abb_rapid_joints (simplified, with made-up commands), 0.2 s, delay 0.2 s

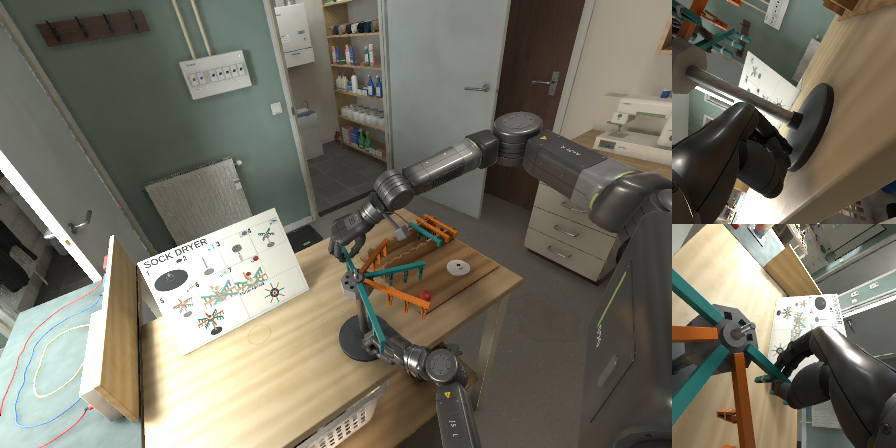R joints 101 41 -106 97 73 -40 11, 565 -122 236, 29 -11 -95, 62 78 9, 8, tips 15 35 124, 23 57 125, 7 57 125, -10 43 56, -22 42 50. L joints 14 6 -58 94 -52 -58 45, 459 -29 20, 63 22 -74, -75 41 -52, 0, tips 21 -44 80, 17 -51 125, 6 -43 75, -10 -40 66, -22 -38 60. Torso joints 388. Base. Camera 168 351 758, 55 -62 -56, -81 -57 -15
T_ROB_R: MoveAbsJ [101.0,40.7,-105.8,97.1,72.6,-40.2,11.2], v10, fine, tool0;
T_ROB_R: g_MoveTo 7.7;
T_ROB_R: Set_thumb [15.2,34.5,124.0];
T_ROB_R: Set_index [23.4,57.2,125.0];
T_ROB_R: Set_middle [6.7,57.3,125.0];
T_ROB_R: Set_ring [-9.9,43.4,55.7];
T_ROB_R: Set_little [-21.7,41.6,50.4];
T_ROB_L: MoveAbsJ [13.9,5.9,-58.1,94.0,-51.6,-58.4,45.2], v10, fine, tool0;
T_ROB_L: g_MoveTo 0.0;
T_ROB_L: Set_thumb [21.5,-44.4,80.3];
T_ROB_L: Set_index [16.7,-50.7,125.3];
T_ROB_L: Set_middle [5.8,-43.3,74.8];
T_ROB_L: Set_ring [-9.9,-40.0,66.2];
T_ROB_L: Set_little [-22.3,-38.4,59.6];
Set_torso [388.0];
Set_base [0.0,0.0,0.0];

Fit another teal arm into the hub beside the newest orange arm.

T_ROB_R: MoveAbsJ [101.6,43.6,-105.7,106.0,58.8,-49.7,33.0], v200, fine, tool0;
T_ROB_R: g_MoveTo 10.4;
T_ROB_R: Set_thumb [15.2,33.5,124.0];
T_ROB_R: Set_index [23.4,58.5,125.2];
T_ROB_R: Set_middle [6.6,58.4,125.2];
T_ROB_R: Set_ring [-10.3,42.8,55.9];
T_ROB_R: Set_little [-21.3,41.6,50.4];
T_ROB_L: MoveAbsJ [13.8,6.0,-58.1,92.9,-51.2,-58.2,45.5], v40, fine, tool0;
T_ROB_L: Set_thumb [21.4,-44.5,80.4];
T_ROB_L: Set_index [17.7,-47.5,123.2];
T_ROB_L: Set_middle [5.7,-43.3,75.6];
T_ROB_L: Set_ring [-10.1,-40.2,65.9];
T_ROB_L: Set_little [-22.3,-38.4,59.5];
Set_base [0.0,-0.1,0.0];
